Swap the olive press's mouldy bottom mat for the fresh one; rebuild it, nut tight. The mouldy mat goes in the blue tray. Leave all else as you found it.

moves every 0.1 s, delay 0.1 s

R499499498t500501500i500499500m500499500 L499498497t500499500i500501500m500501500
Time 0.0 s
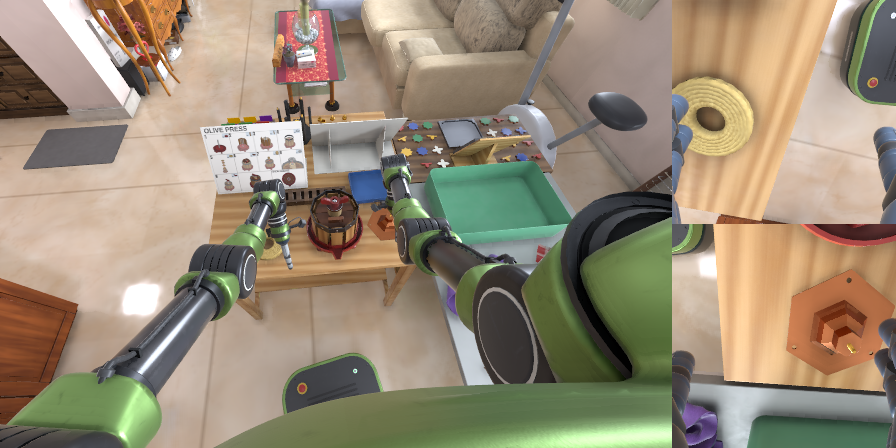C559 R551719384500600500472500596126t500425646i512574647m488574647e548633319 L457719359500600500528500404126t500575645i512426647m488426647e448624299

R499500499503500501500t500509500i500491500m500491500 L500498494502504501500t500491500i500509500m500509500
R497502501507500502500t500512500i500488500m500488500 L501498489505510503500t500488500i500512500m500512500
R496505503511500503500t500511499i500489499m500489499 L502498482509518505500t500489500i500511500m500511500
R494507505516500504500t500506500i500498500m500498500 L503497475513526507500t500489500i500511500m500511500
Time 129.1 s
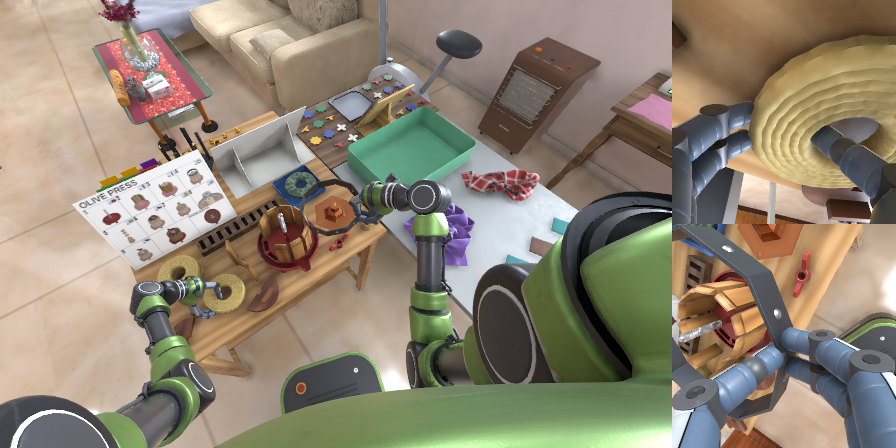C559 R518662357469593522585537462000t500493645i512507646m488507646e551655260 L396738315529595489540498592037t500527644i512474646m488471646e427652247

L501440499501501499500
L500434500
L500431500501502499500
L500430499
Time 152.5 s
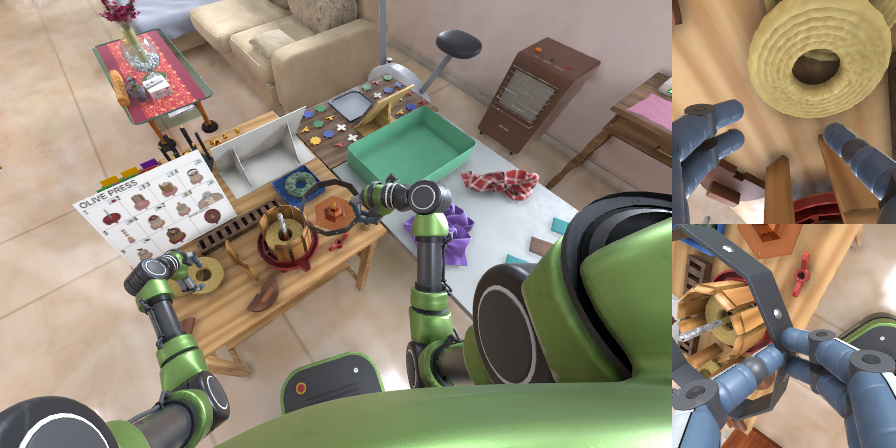C559 R518662357469593522585537462000t500493645i512507646m488507646e550655260 L386721332509599508483494598056t500537645i512463647m488464646e435653243

hold
L499504497
hold
hold
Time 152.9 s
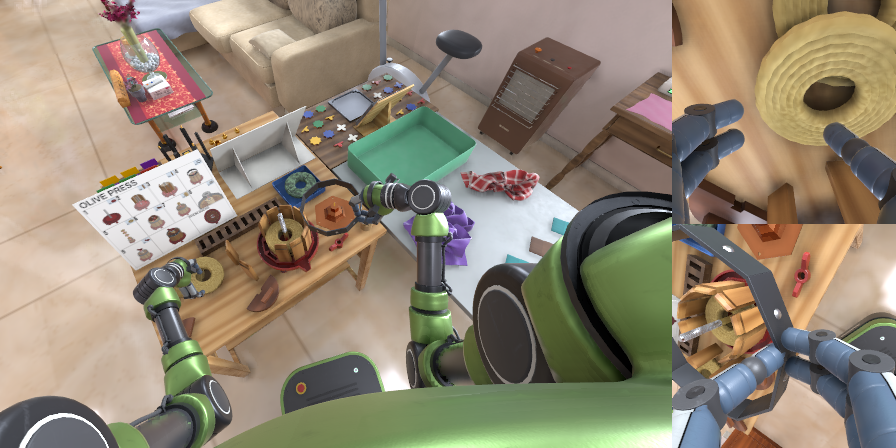C559 R518662357469593522585537462000t500493645i512507646m488507646e550655260 L384726330504600508481493598056t500537645i512463647m488464646e436654241

hold
L497510498
L494520497
L492525497500500499500
L493522497
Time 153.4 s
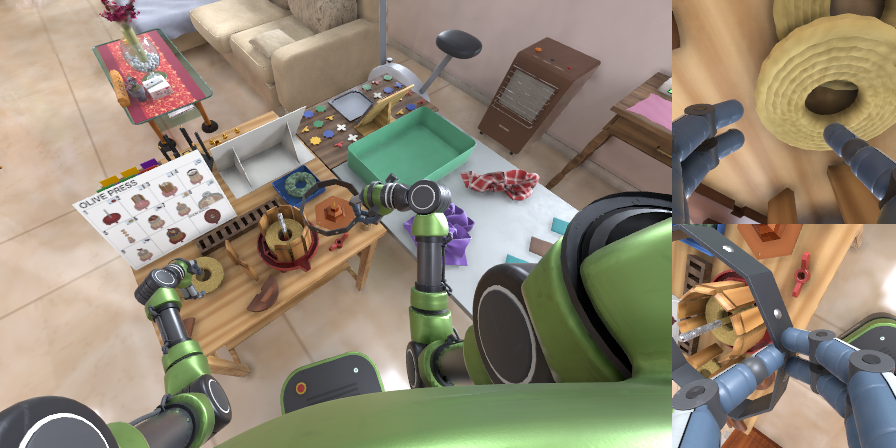C559 R518662357469592522585537462000t500493645i512507646m488507646e550655260 L383729330504600508481493598056t500537645i512463647m488464646e435654241

L494519498
L496516498t500496500i500504500m500504500
L497510499t500488500i500512500m500512500
L499506499t500488500i500512500
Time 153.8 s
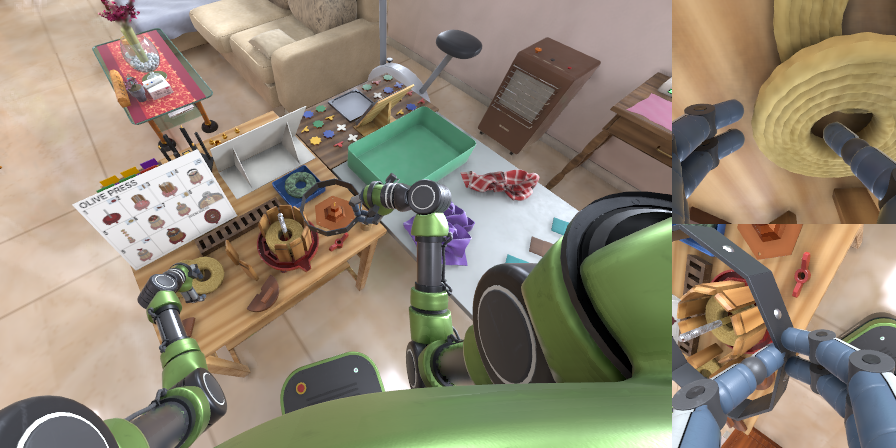C559 R518663357469593522585537462000t500493645i512507646m488507646e551655260 L381736329505600508481493598055t500537645i512464647m488465646e433653244

Lt500498500i500501500m500501500
Lt500494498i500504499m500505499
Lt500484494i500511496m500514496
Lt500475491i500519494m500521494
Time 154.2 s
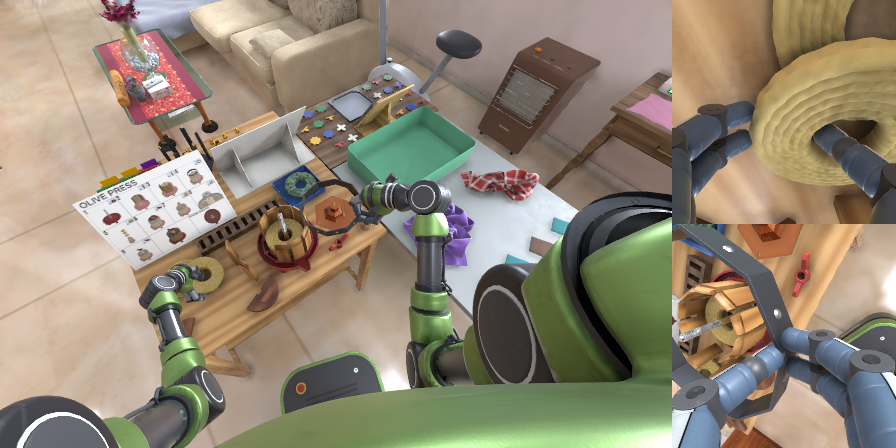C559 R518662357469592522585537462000t500493645i512507646m488507646e550655260 L381738329505600508481493598041t500529645i512472647m488470647e432653245

hold
Lt500476492i500519495m500522494
L500495498
L500489498
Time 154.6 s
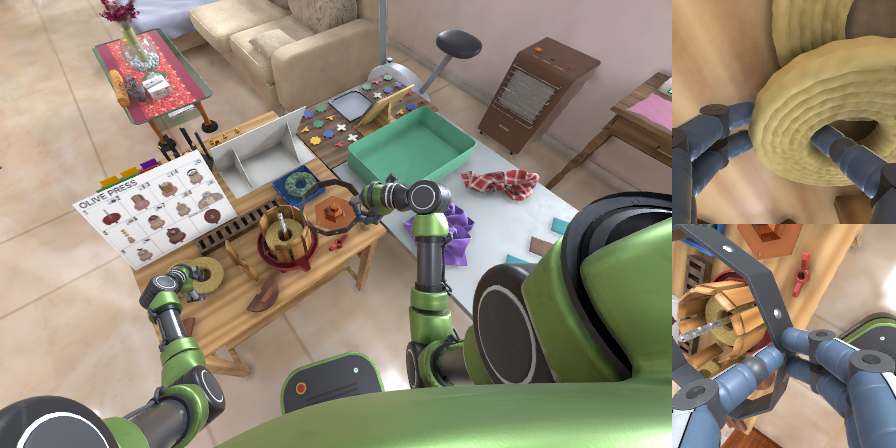C559 R518662357469593522585537462000t500493645i512507646m488507646e550655260 L381738329505600508481493598037t500527644i512474646m488472646e432653245

L500480499
L500471499
L501462499501501500500t500482494i500514496m500517495
L501456499501503499500t500481494i500515496
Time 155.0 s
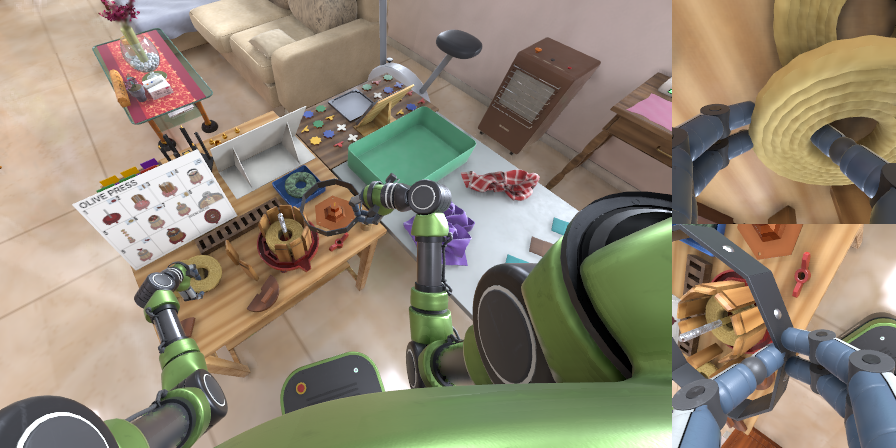C559 R518662357469593522585537462000t500493645i512507646m488507646e551655260 L381732329505600508481493598037t500527644i512474646m488472646e434653243

L500449499501505498500t500479493i500517495m500519495
L500442499500508497500t500476491i500519494m500521493
L500435500500510497500
L500431500500512496500
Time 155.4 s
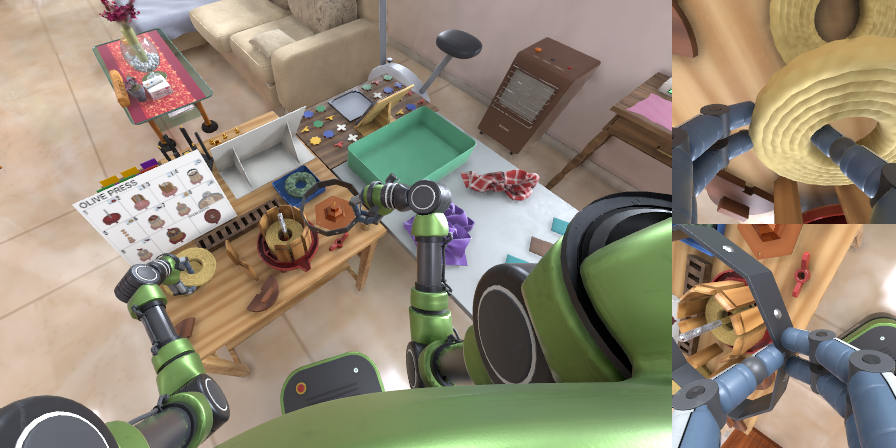C559 R518663357469593522585537462000t500493645i512507646m488507646e551655260 L381713329508599508488493599037t500527644i512474646m488472646e435654241

L501430500500512496500
L504430501500513495500
L512434506500514495500
L524441512500515494500
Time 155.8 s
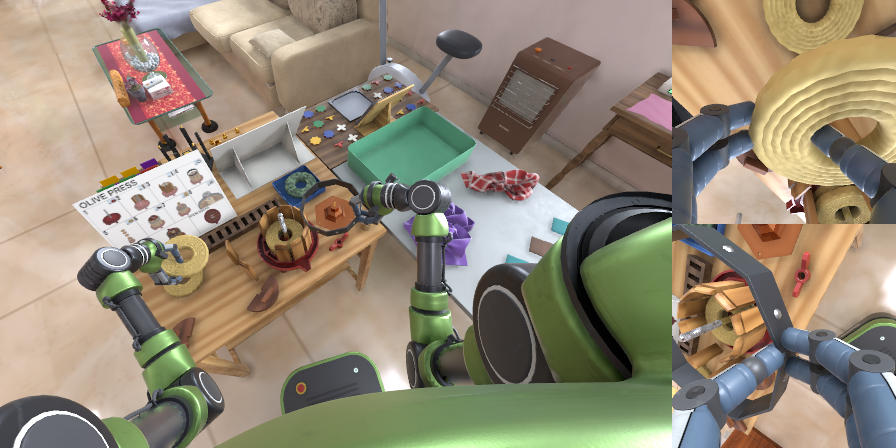C559 R518662357469593522585537462000t500493645i512507646m488507646e551655260 L382690330513599506502493600037t500527644i512474646m488472646e431653245

L538454520500515494500
L550470526499515494500
L557483529499514495500
L561492531499513495500
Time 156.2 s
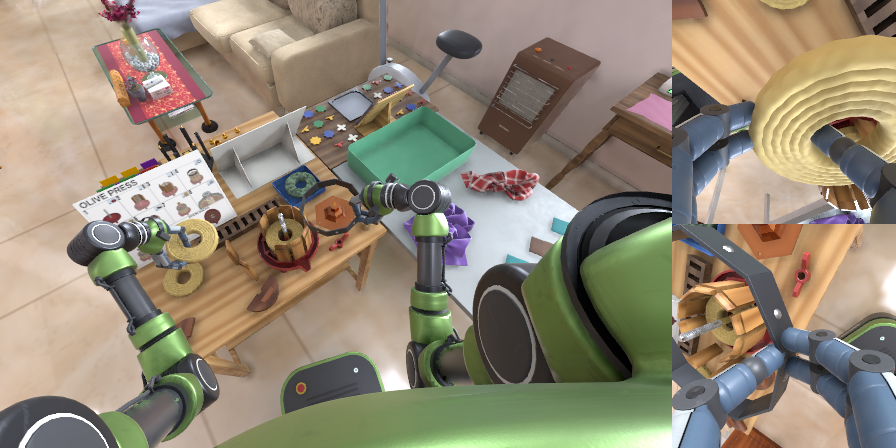C559 R518662357469593522585537462000t500493645i512507646m488507646e551655260 L394679336519598503517494598037t500527644i512474646m488472646e429651250

L561496531499513496500
L562498531499512495500
L561498531500512495500
L561498531500512495500
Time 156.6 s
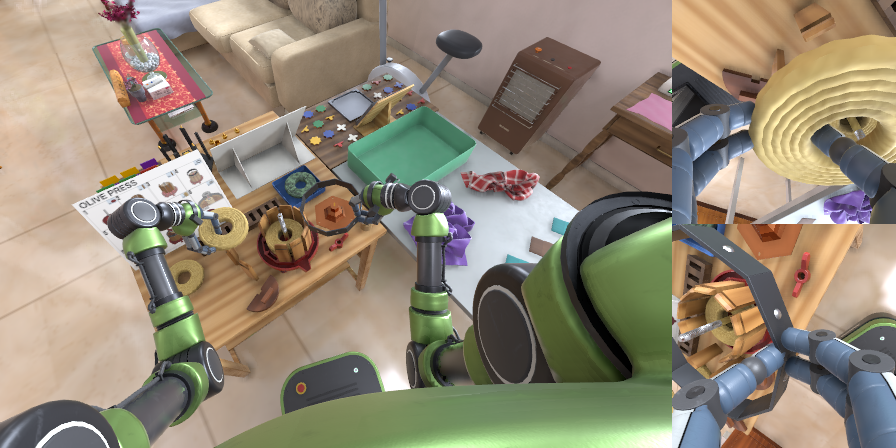C559 R518662357469593522585537462000t500493645i512507646m488507646e550655260 L414678347524597498531495595037t500527644i512474646m488472646e431650255

L561498531500512496500
L561498532500512496500
L558498529499511496500
L551498526500510496500
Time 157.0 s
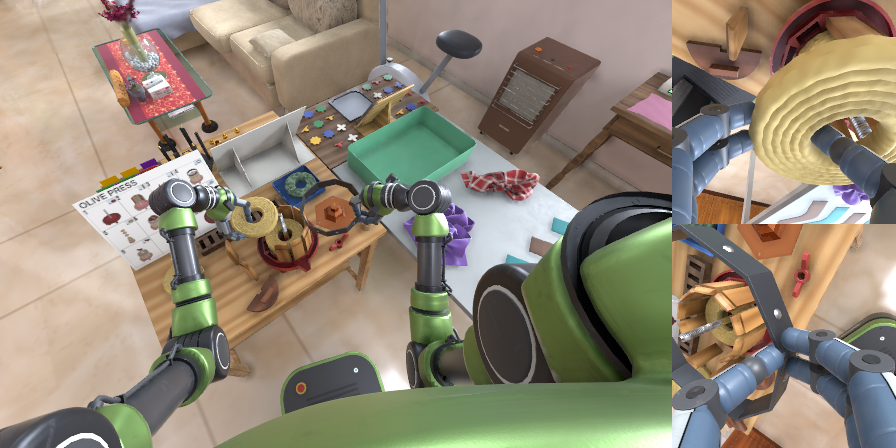C559 R518663357469593522585537462000t500493645i512507646m488507646e550655260 L434678357527596493543494590037t500527644i512474646m488472646e434648263

L538498519500507497500
L522498510
L509498503
hold
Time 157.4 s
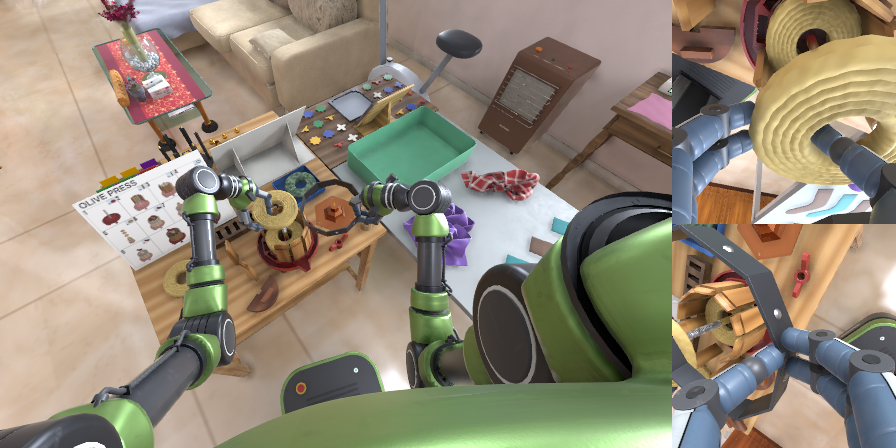C559 R518663357469593522585537462000t500493645i512507646m488507646e550655259 L446678363529595490550494586037t500527644i512474646m488472646e436645270

L500498499501500499500
hold
hold
L500510499
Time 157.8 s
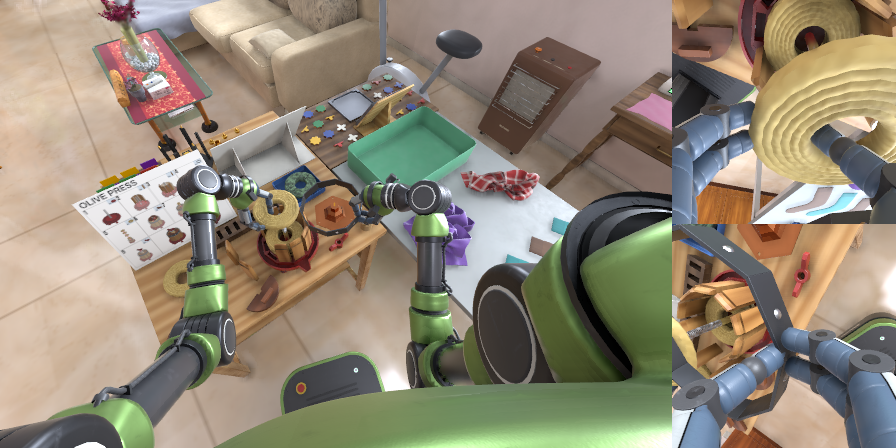C559 R518662357469592522585537462000t500493645i512507646m488507646e550655259 L446678363530595490550493586037t500527644i512474646m488472646e437645271

L500522499
L500532498
L500535498
L501537498
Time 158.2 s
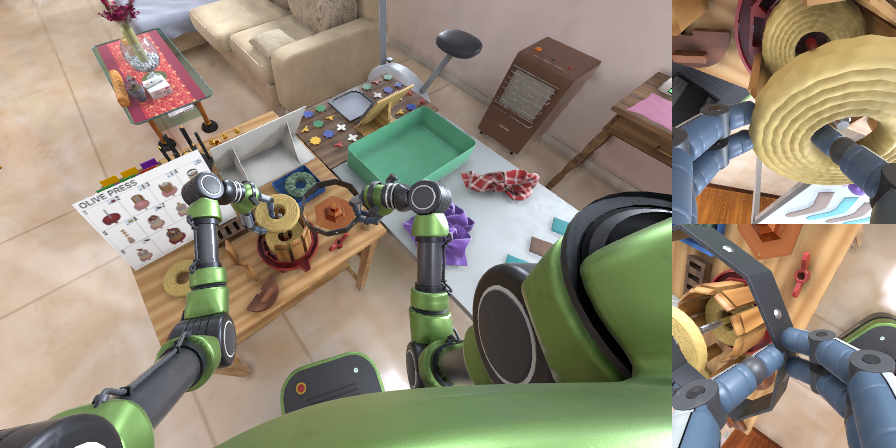C559 R518663357469592522585537462000t500493645i512507646m488507646e550655259 L446687364530595490550493586037t500527644i512474646m488472646e437646269

L501538499
L501540499
L500540499
L500540499
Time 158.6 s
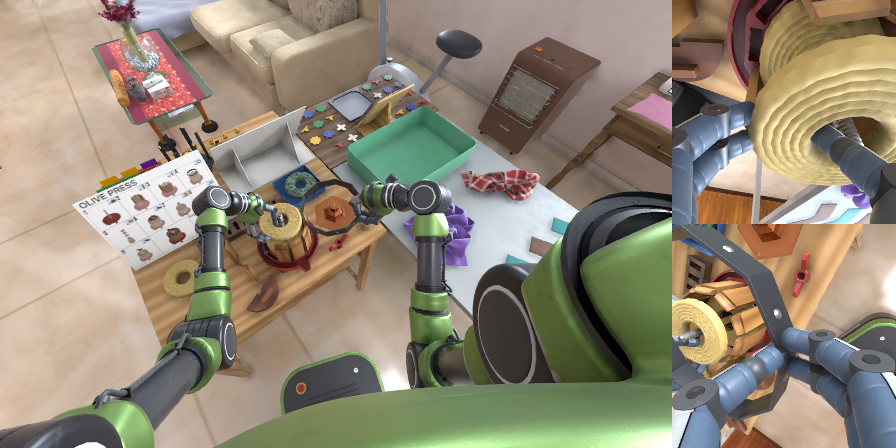C559 R518663357469592522585537462000t500493645i512507646m488507646e550655259 L447700364530595490550493586037t500527644i512474646m488472646e437646269

L500539499
L500533499
L500526499t500477492m500522493
L500519499
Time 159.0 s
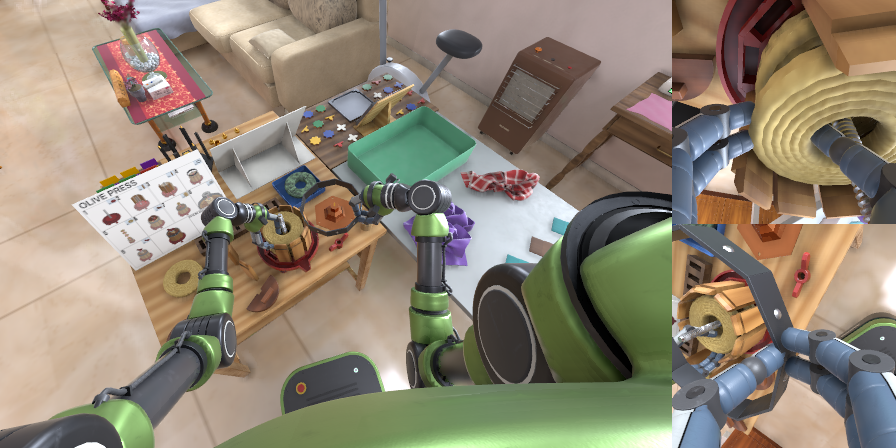C559 R518663357469593522585537462000t500493645i512507646m488507646e550655259 L447711364530595490550493586037t500527644i512474646m488472646e437645270

L500515498
L500509498
hold
L500500499
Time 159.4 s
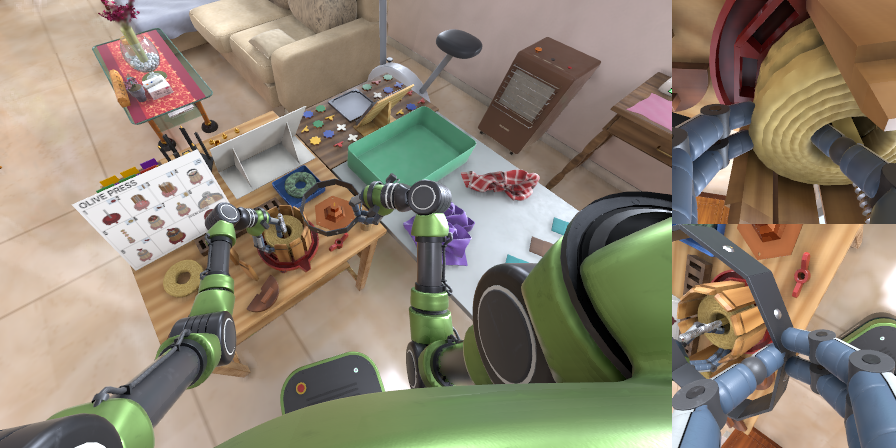C559 R518663357469592522585537462000t500493645i512507646m488507646e550655259 L447717364530595490550493586037t500527644i512474646m488472646e437645271

hold
hold
L500500499t500482495i500514496m500516496
Lt500494499i500505499m500506499
Lt500501500i500499500m500499500
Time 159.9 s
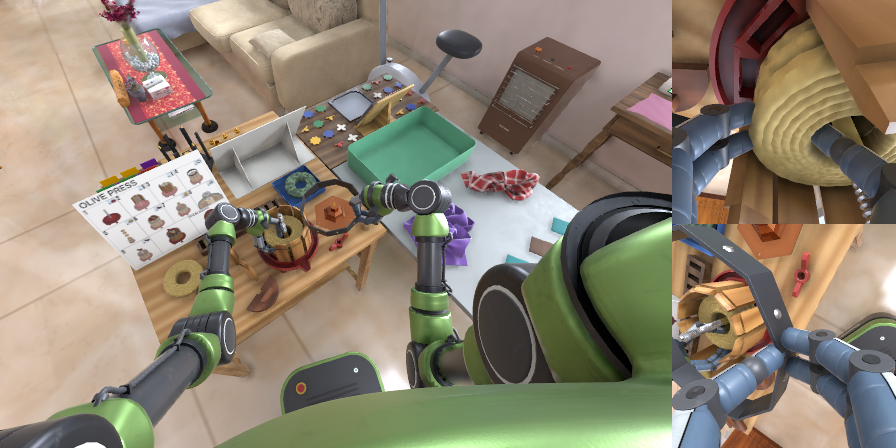C559 R518663357469592522585537462000t500493645i512507646m488507646e550655259 L447717364530595490550493586037t500528645i512474646m488472646e436645271

Lt500502500i500498500m500498500
Lt500502499i500497500m500497500
Lt500502499i500497500m500497500
hold
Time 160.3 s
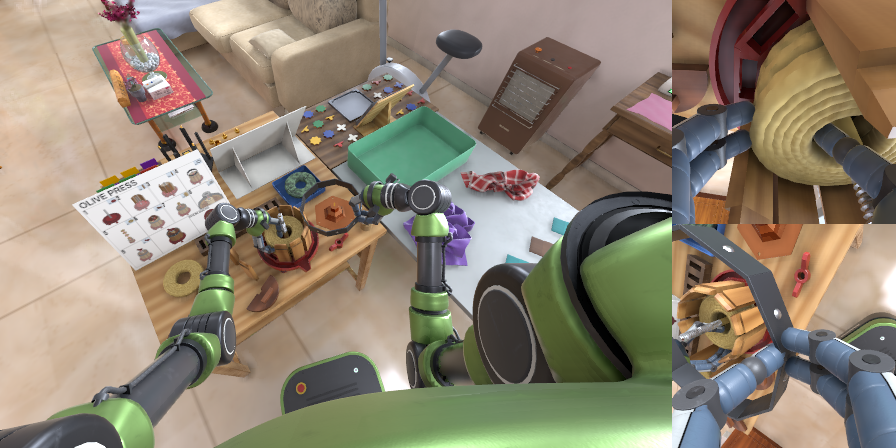C559 R518663357469593522585537462000t500493645i512507646m488507646e550655260 L447717364530595490550493586042t500530645i512471646m488470646e437645271

Lt500502500m500499500
L501497499
L501491499t500503501
L501483499
L500473498
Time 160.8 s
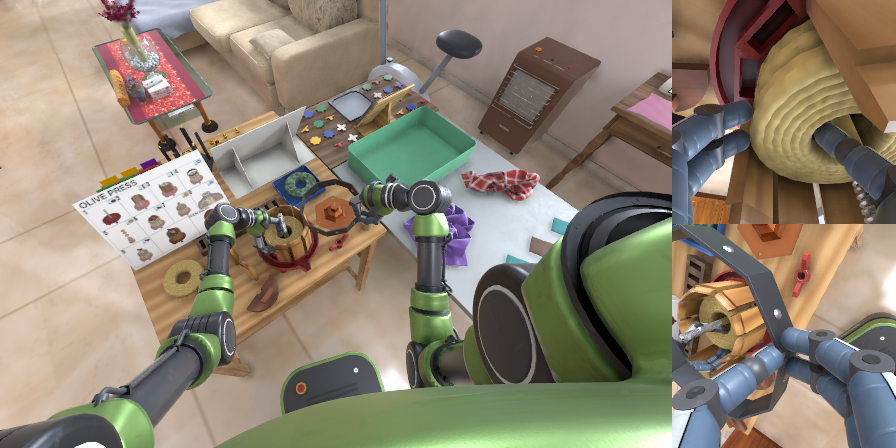C559 R518662357469593522585537462000t500493645i512507646m488507646e551655259 L447716364530595490550493586045t500531645i512470646m488468646e437645271

L499465497t500502500
L496457494
L493452490t500505500i500495500m500496500
L488452488i500494500
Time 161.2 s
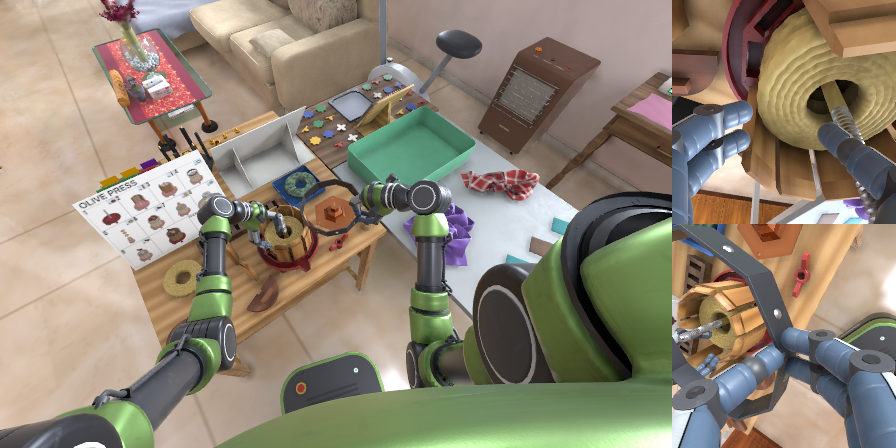C559 R518663357469592522585537462000t500493645i512507646m488507646e550655259 L446704363530595491550492586047t500533645i512470646m488468646e437646268

L482458486500498500500m500496500
L470471483499493500500
L458484480499487500500
L447493476499483500500
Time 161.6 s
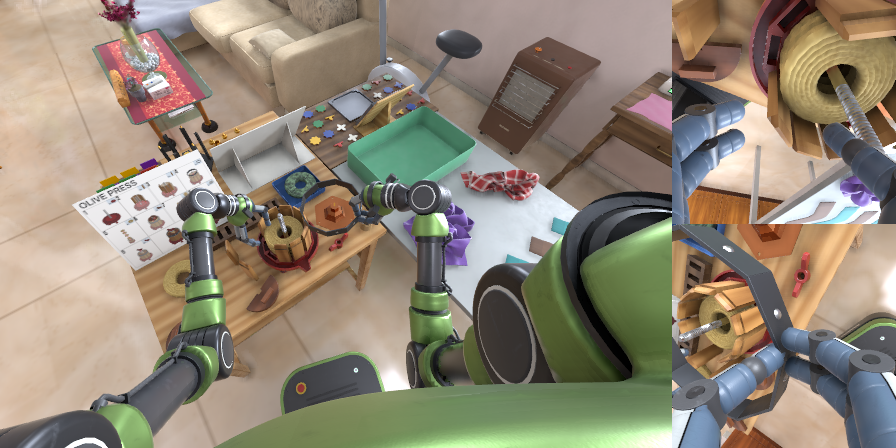C559 R518663357469592522585537462000t500493645i512507646m488507646e550655260 L439692359530595492546493588056t500537645i512464646m488464646e436648265

L441498473499480500500
L438501473499479500500
L437504473499479500500
L438510473499479500500
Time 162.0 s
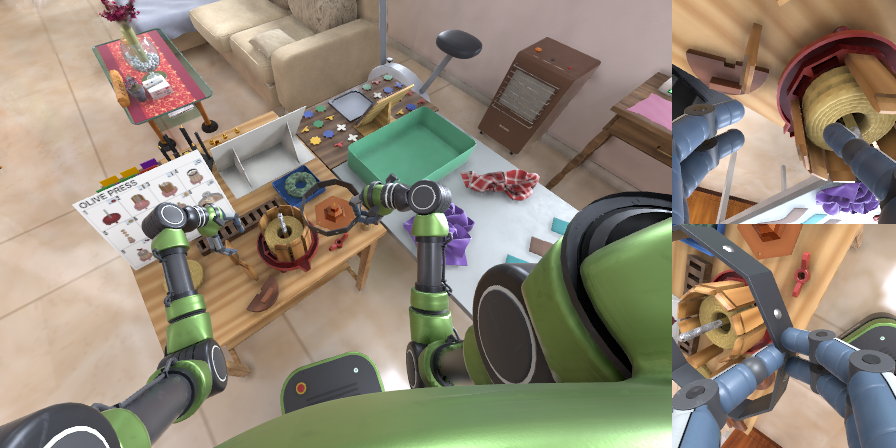C559 R518662357469592522585537462000t500493645i512507646m488507646e550655260 L420691351532595498525493597056t500537645i512464646m488464646e433650257

L440517474499479501500
L444526475498478501500
L447533477498477501500
L451539478499477500500
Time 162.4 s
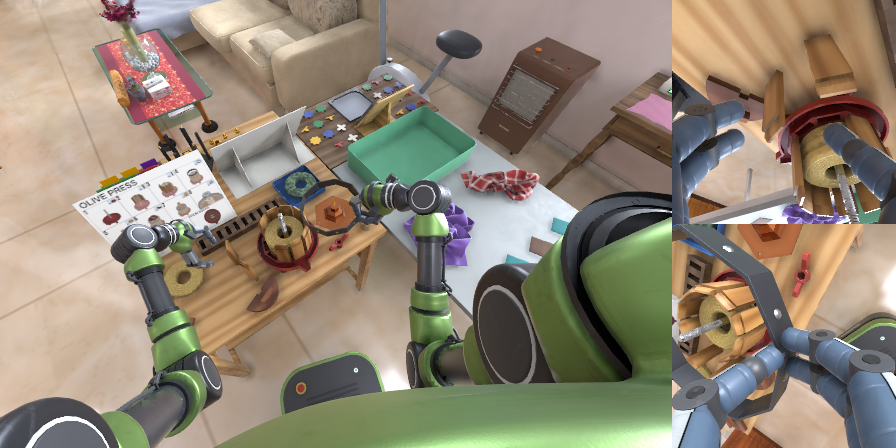C559 R518662357469592522585537462000t500493645i512507646m488507646e551655260 L400697343532595505501495600056t500537645i512464646m488464646e430651251

L452543479499478500500
L454546479499479501500
L454547480499479501500
L455547480499479501500
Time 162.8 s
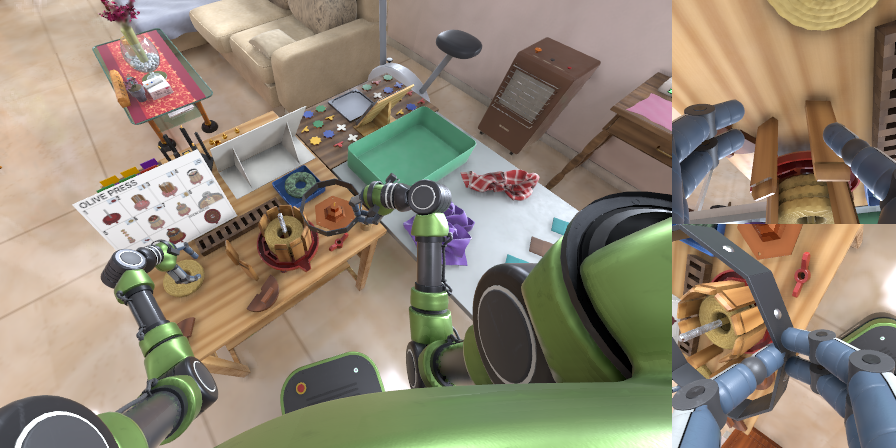C559 R518662357469592522585537462000t500493645i512507646m488507646e551655260 L384712337530595511476496597056t500537645i512464646m488464646e428652248

L456546481499479501500
L460541482499481501500
L466534485500484501500
L478522489500489501500
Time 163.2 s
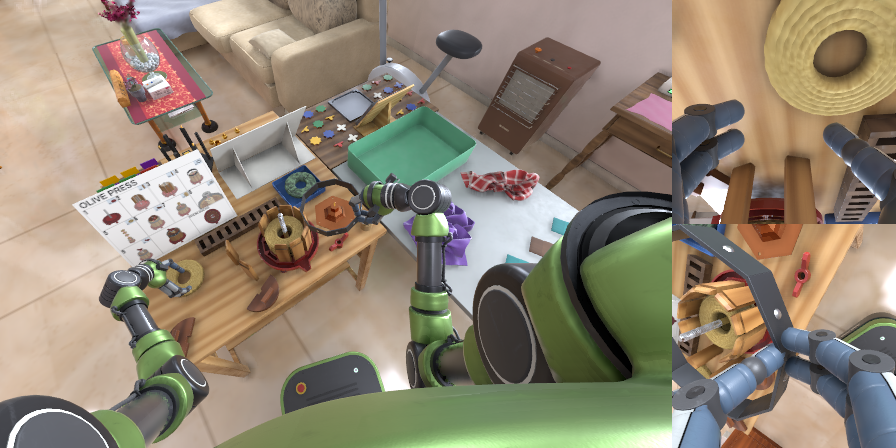C559 R518662357469593522585537462000t500493645i512507646m488507646e551655260 L368728330527595517452498588056t500537645i512464646m488464646e423650249

L489511494
hold
hold
hold
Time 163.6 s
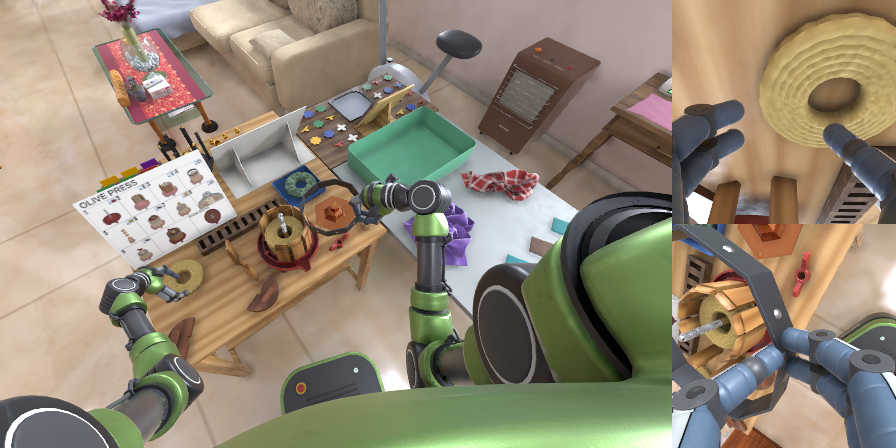C559 R518662357469593522585537462000t500493645i512507646m488507646e551655260 L365731329526595519448497585056t500537645i512464646m488464646e422650250

hold
hold
L500509500
L500519501
L500526501
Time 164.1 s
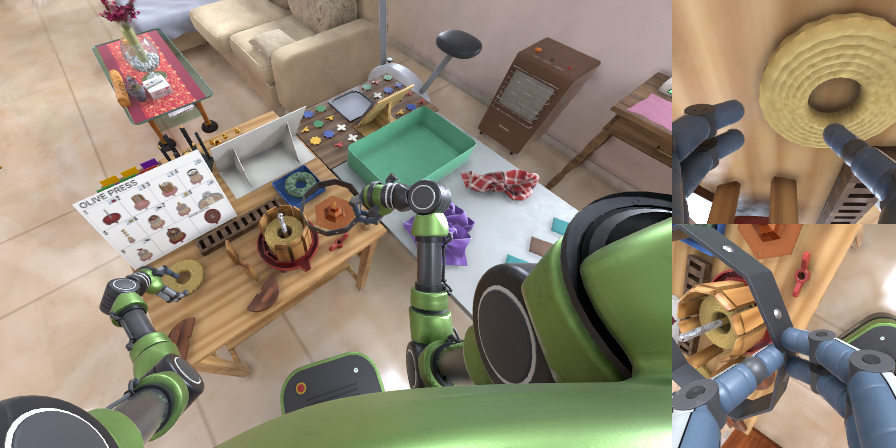C559 R518662357469593522585537462000t500493645i512507646m488507646e551655260 L365732329525595519448497585056t500537645i512464646m488464646e421650250

L500527501
L501523499
L500517499t500496500i500504500m500504500
L501510499t500488500i500512500m500512500
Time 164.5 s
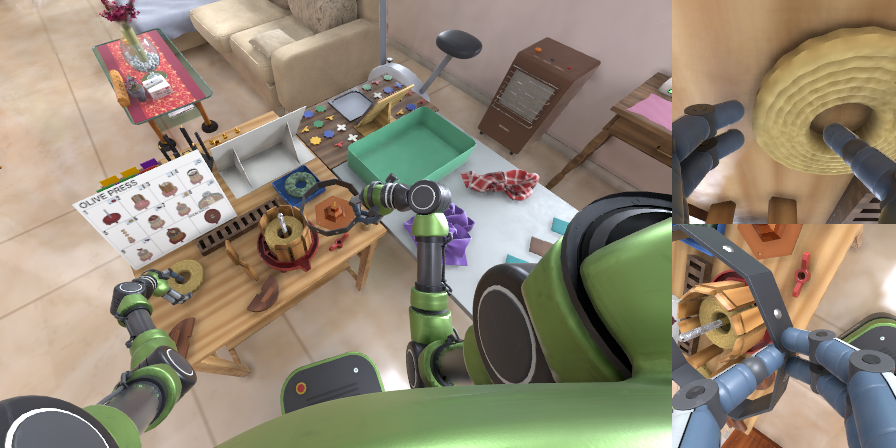C559 R518662357469593522585537462000t500493645i512507646m488507646e551655260 L365740330526595519448497585056t500537645i512464646m488464646e418648253

hold
L501502499t500496500i500504500m500503500
Lt500496499i500503500m500503499
Lt500486496i500508498m500511497
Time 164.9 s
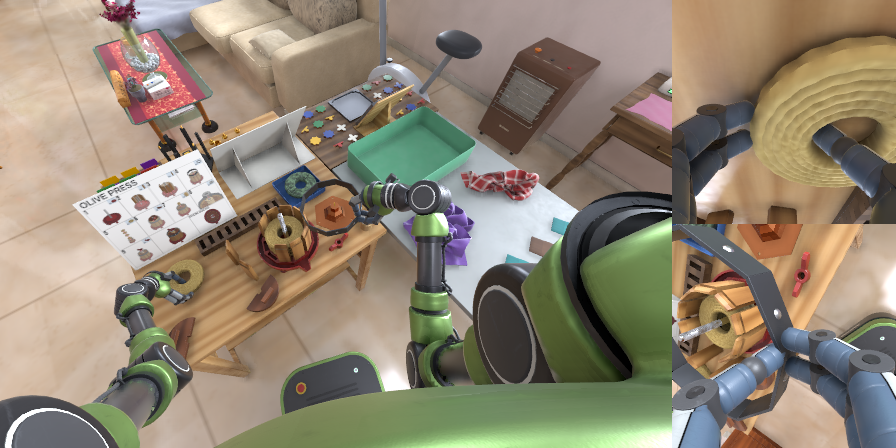C559 R518662357469592522585537462000t500493645i512507646m488507646e550655260 L365743330525595518448497585041t500529645i512472646m488471647e416647255

Lt500477492i500516496m500519495
Lt500479492m500519495
Lt500477491i500519495m500523493
L501499499t500478492
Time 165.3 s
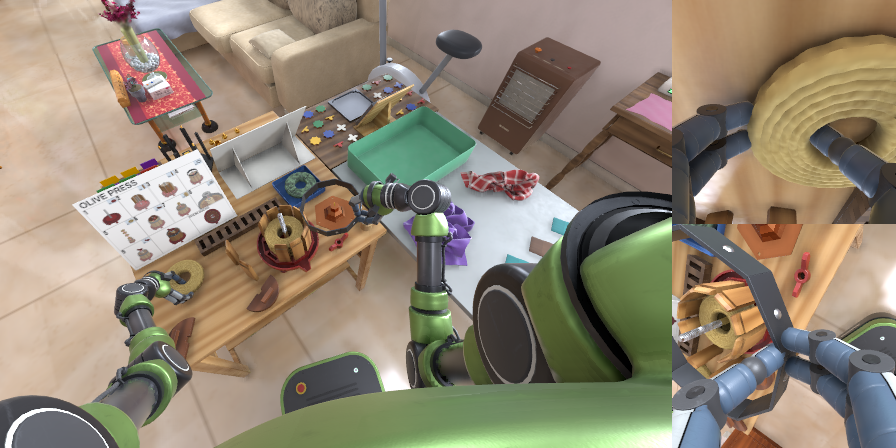C559 R518663357469593522585537462000t500493645i512507646m488507646e550655260 L365743330525595518448498585037t500526644i512472645m488471646e416647255

L501495499
L501486499
L501473499
L505460501500502501500
